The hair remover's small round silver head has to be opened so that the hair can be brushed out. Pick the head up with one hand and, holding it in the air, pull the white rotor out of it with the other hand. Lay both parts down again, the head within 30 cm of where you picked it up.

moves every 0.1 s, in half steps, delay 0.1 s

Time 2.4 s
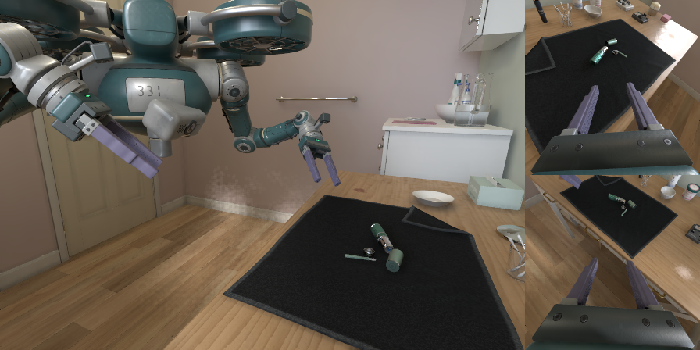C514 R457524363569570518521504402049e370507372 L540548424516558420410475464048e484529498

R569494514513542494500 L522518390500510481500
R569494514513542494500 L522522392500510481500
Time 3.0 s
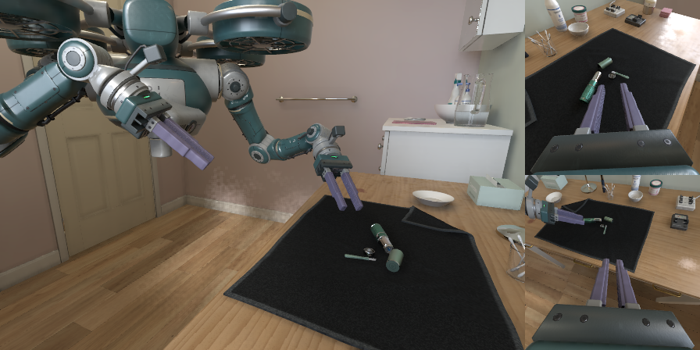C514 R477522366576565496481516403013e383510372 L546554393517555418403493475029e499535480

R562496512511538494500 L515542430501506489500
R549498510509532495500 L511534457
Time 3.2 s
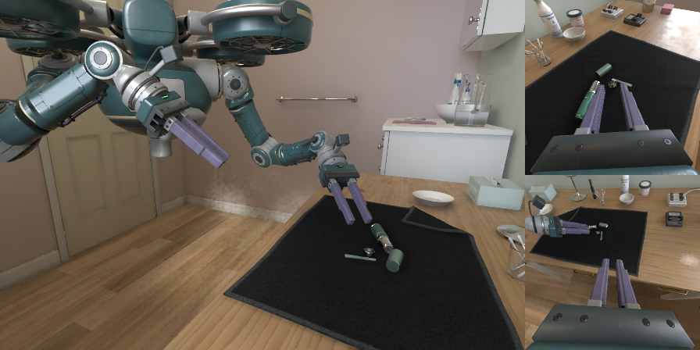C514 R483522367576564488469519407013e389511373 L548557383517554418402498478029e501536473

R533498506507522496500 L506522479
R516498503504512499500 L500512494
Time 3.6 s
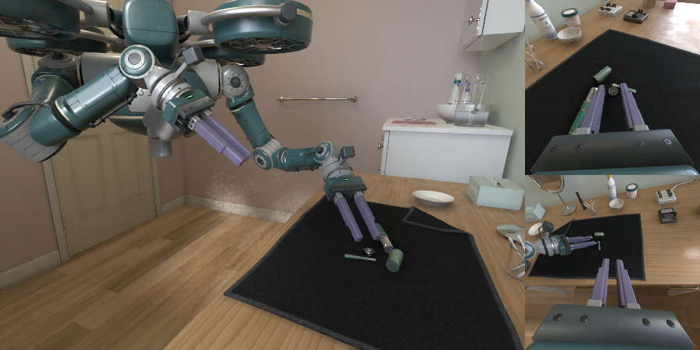C514 R490521369574563479455525414013e398511376 L549562378517554418402500479029e502536468

L500500500
R500500500
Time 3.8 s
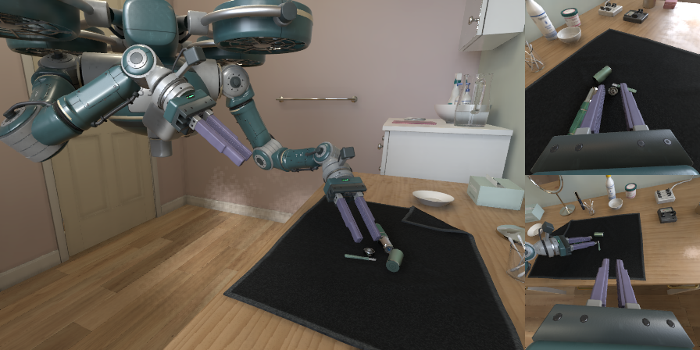C514 R490521369574564479454524414013e398511376 L549562377517554418402500479029e502536468

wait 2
L500502500
L501506497
L501510496
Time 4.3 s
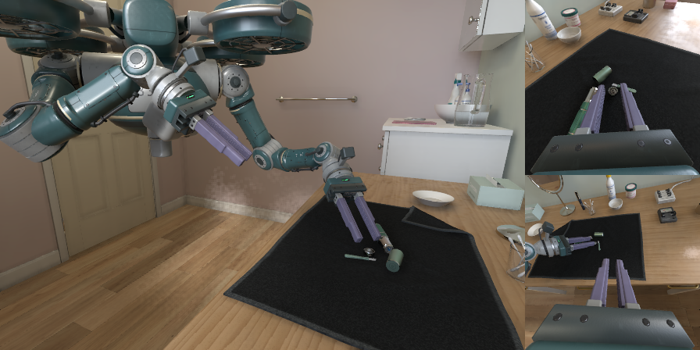C514 R490521369574564479455524414013e398511376 L549562378517554418402500479029e502536468

L500510494498500501500
L501510496
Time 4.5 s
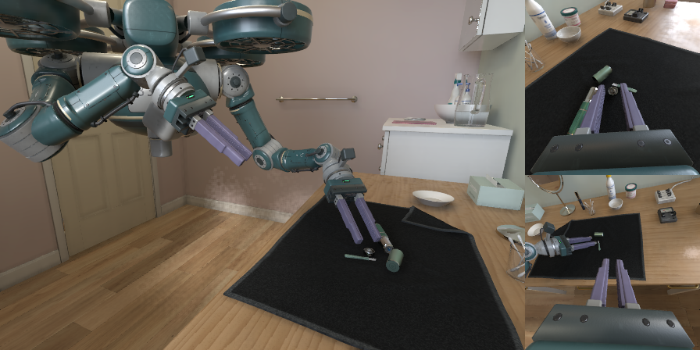C514 R490521369574564479455524414013e398511376 L549563377517554418402500479029e502537468

L501510496
L503510495
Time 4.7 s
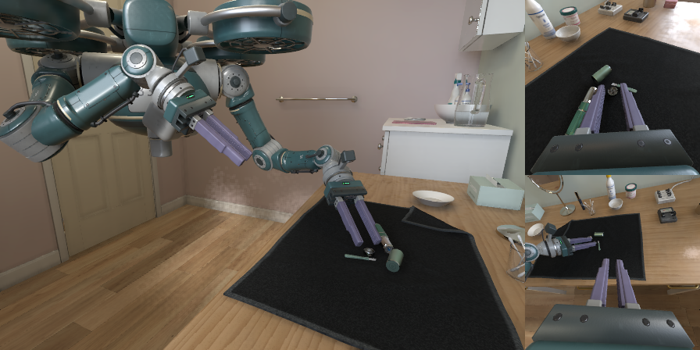C514 R490521369574564479455524414013e398511376 L549564377517553417402500479029e502537467

L502510493
L503510495
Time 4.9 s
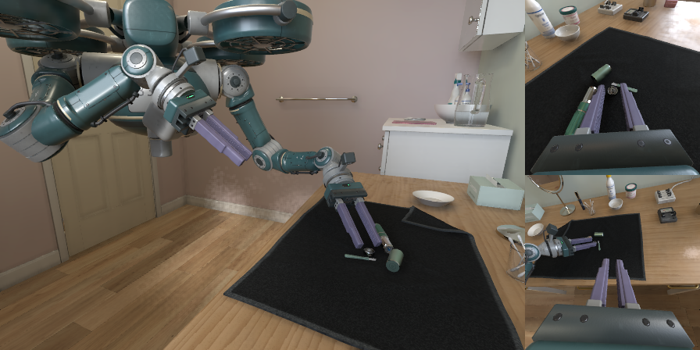C514 R490521369574564479455524414013e398511376 L549565376517553417402500479029e501537467

L501510496
L501510496
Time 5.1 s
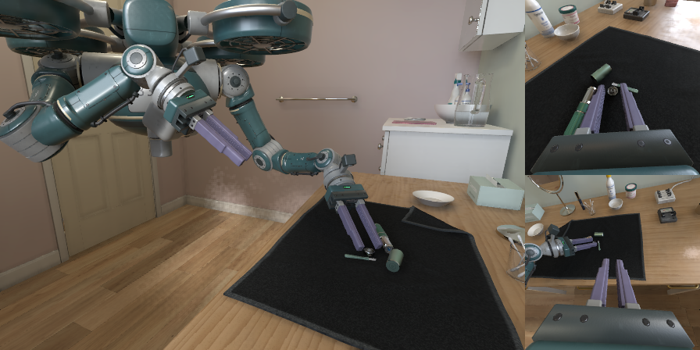C514 R490521369574563479455524414013e398511376 L550566376517553417402500479029e502537466

L501508496
L501506496
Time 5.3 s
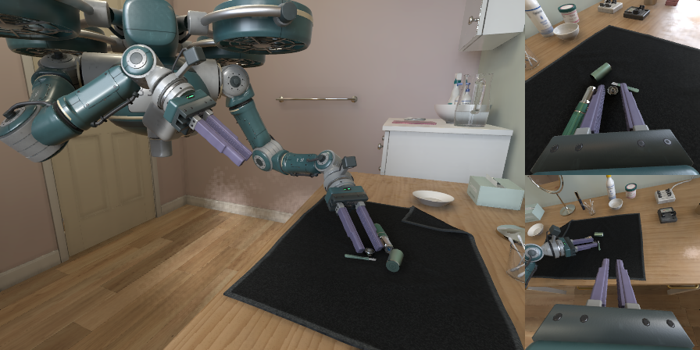C514 R490521369574564479455524414013e398511376 L550567375517553417402500479029e502537466

L501506496
L501506496
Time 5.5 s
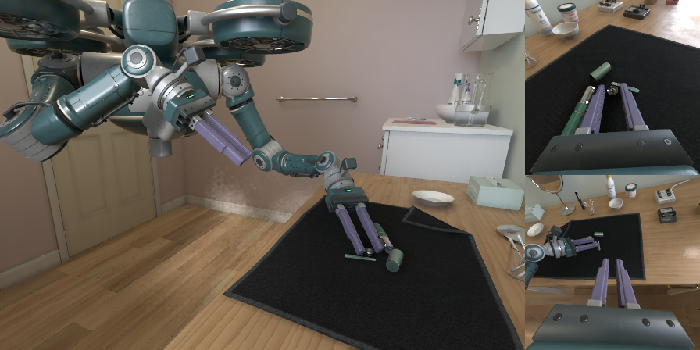C514 R490521369574564479455524414013e398511376 L550568375517553417402500479029e502537465

L503508495
L501508496
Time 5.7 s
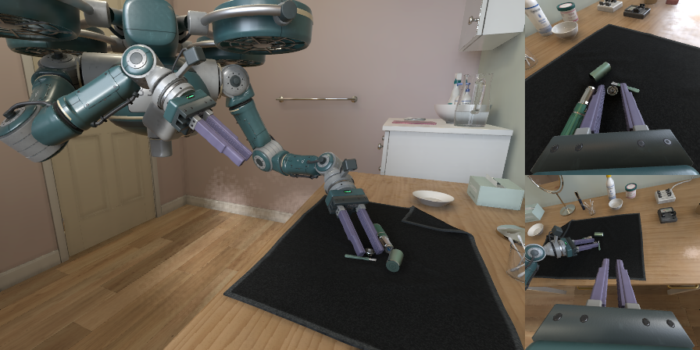C514 R490521369574564479455524414013e398511376 L550568374517553417402500479029e502537465

L498500501
L497500503
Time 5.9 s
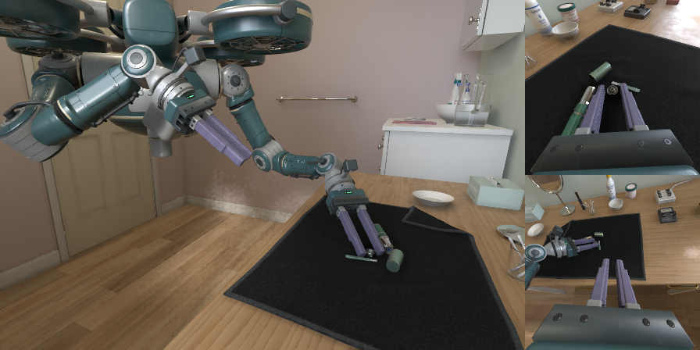C514 R490521369574563479455524414013e398511376 L550568374517553417402500479029e502537464

hold
hold
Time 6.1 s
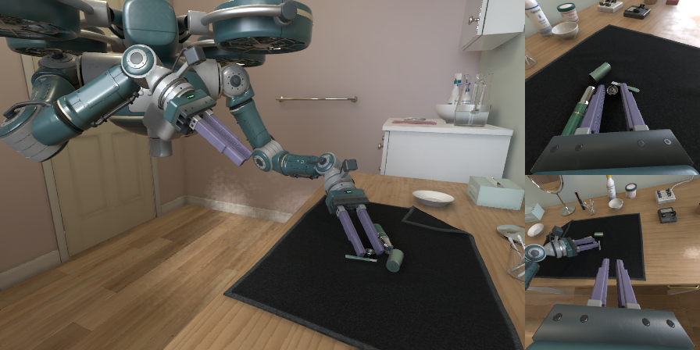C514 R490521369574563479455524414013e398511376 L550568374517553417402500479029e502537465

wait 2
L501500502
L501498502
hold
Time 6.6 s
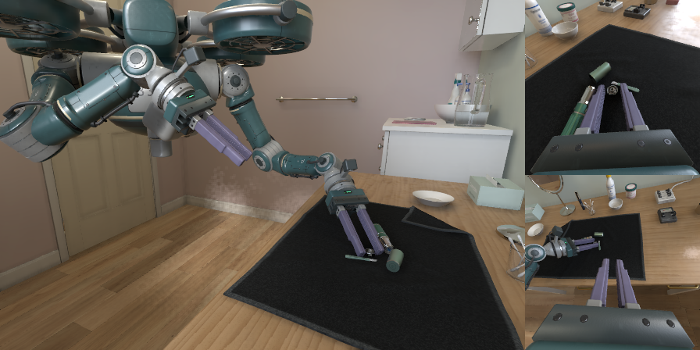C514 R490521369574563479455524414013e398511376 L550568374517553417402500479029e502537465

L500498500
hold
hold
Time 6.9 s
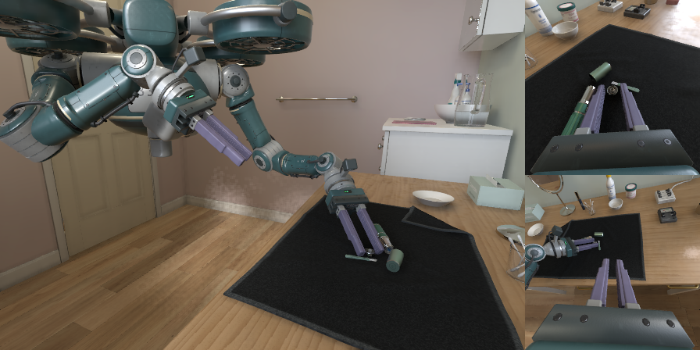C514 R490521369574564479455524414013e398511376 L550568374517553417402500479029e502537465

L500500500500502500494
hold
L500500500500500500500
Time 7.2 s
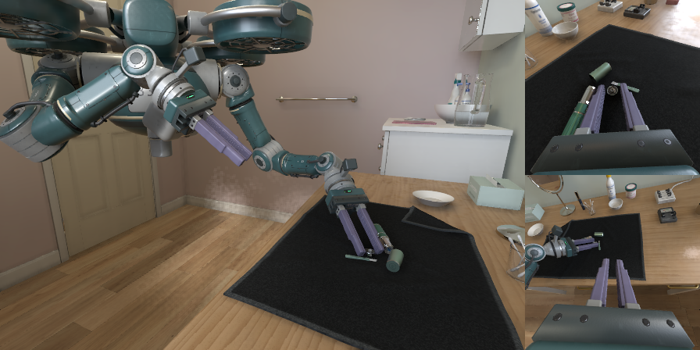C514 R490521369574564479455524414013e398511376 L550568374517553417402500480029e502537465

L500500500500500500494
hold
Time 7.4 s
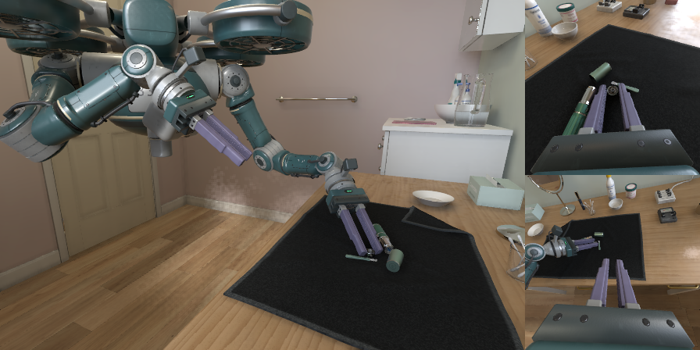C514 R490521369574563479455524414013e398511376 L550568374517553417402500480023e502537465

L500500500500500500494
hold
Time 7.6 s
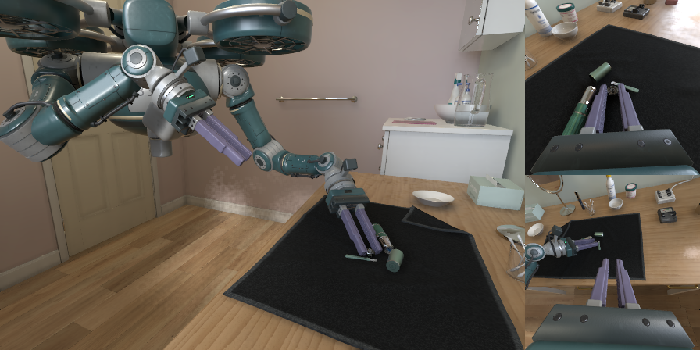C514 R490521369574564479455524414013e398511376 L550568374517553417402500480020e502537465

L500500500500500500494
R502502499 L500496500
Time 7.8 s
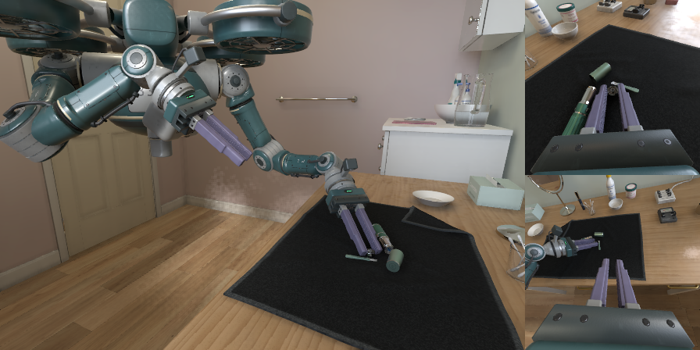C514 R490521369574564479455524414013e398511376 L550568374517553417402500480020e502537465

R506504498500502500500 L501488502
R511508494502504499500 L496472501501504496500
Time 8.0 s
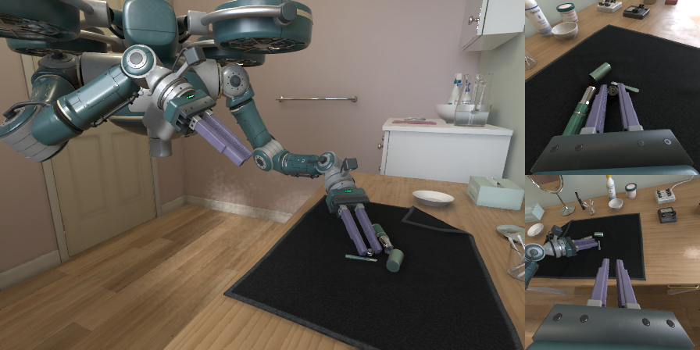C514 R490521369574563479455524414013e398511376 L550567374517553417402500480020e502537465

R515512493502506499500 L490454501501510489500
R518516492502506499500 L481444500502518480500
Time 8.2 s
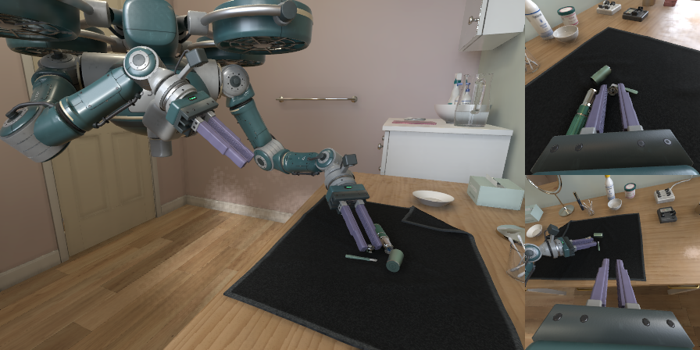C514 R491522368574563478453525415013e399511376 L549564375517553417402502481020e502536465

R518518492502506499500 L472442498502524474500
R520518490501506497500 L464446493503530470500
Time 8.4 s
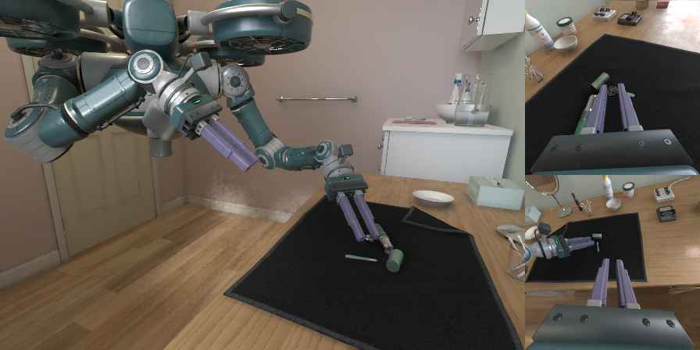C514 R493524367574564477452525416013e400512377 L548559375515553417401509487020e504536467

R518516492501508497500 L458452488503530470500
R518516492 L455456485503530470500
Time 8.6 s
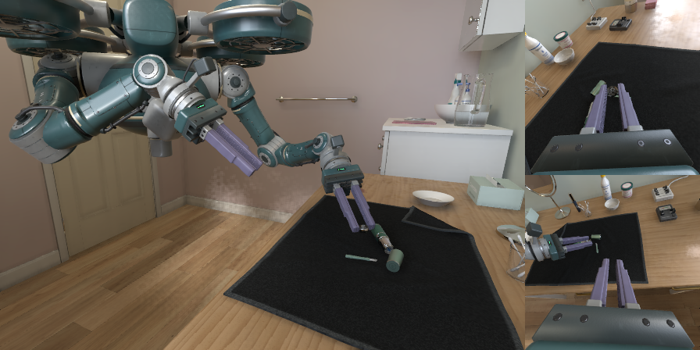C514 R495526366574563476450526417013e401512377 L544554374512552416402519497020e505534469

R518514492502506499500 L451462484503530470500
R516514491502506499500 L448464483502532468500
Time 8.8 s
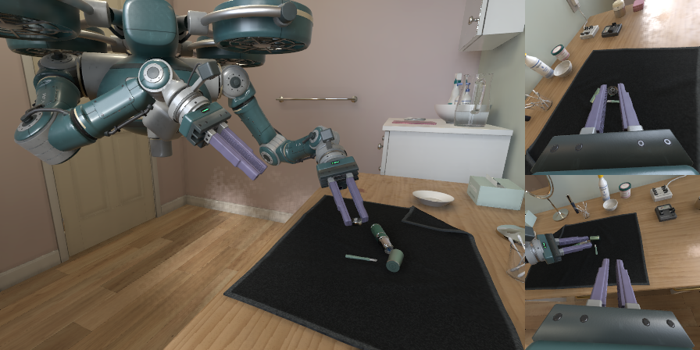C514 R497527366573563474449527419013e402513378 L540550373510552415404528506020e507533470

R515512493502506499500 L445470480503532470500
R513512494 L445472480503530470500
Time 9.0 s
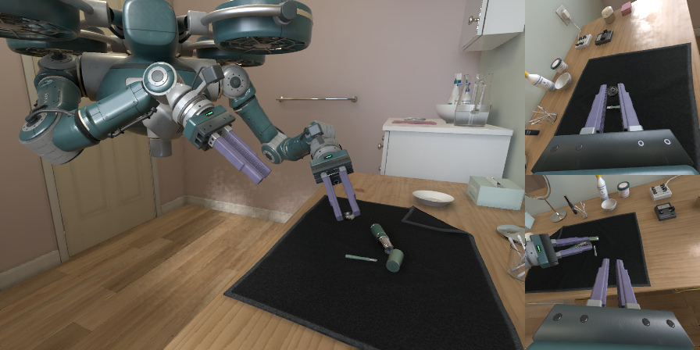C514 R498528365573563473447527420013e404513379 L535547371507552415409538516020e509532470

R511510494500504500500 L445476478503530470500e511494488
R511510494 L445478478503530470500
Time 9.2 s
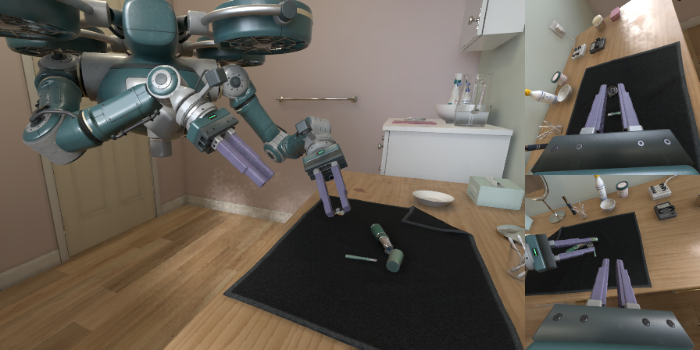C514 R500529364573563473446528420013e405513379 L530544369504553415415547525020e510531470

R510508497 L443480478503530470500
R510508497 L443480478502530468500
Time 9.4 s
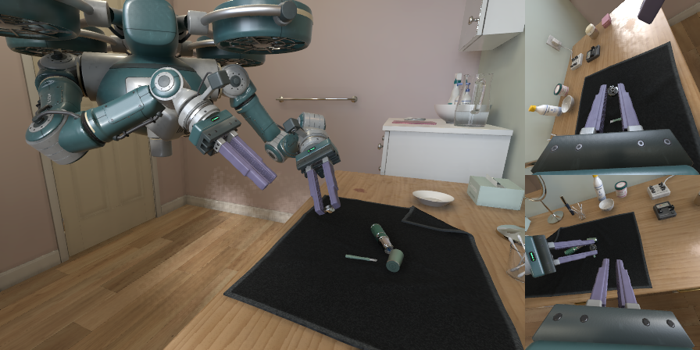C514 R501530364572563472445528421013e406513380 L524542367501553415423555534020e511530468

R508506498 L443482478503530470500
R508506498 L443484478503530470500
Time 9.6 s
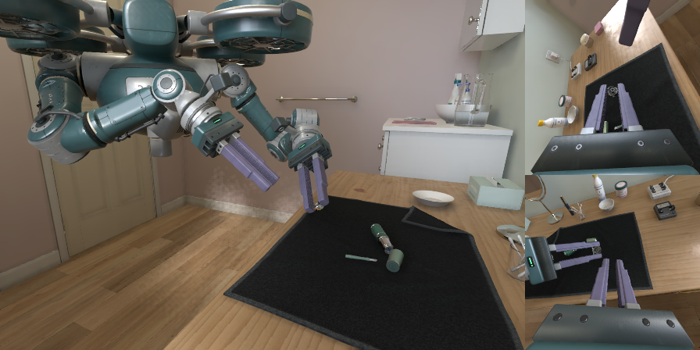C514 R501531364572563472445528421013e406513380 L519540365498554416433562541020e513530466

R506504498 L445484478503530470500
R506504498 L452486482502526474500
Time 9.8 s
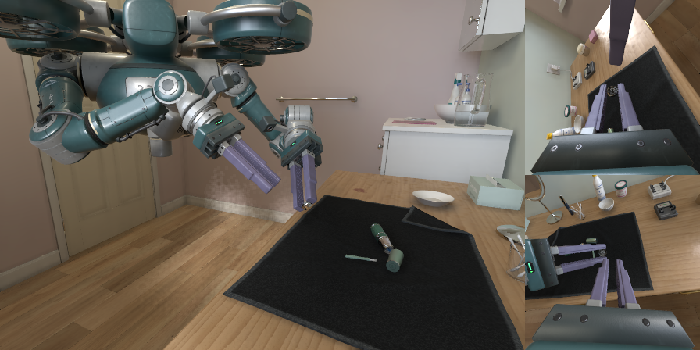C514 R502532363572563472445528421013e407513381 L514539363496556417444568548020e514528464

L464490486503518482500
L479494492501512489500
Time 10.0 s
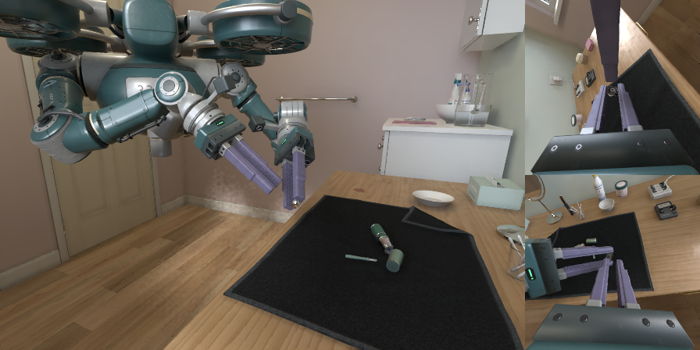C514 R503532363572563472445528421013e407513381 L509538361494557418454572553020e516527461

hold
hold
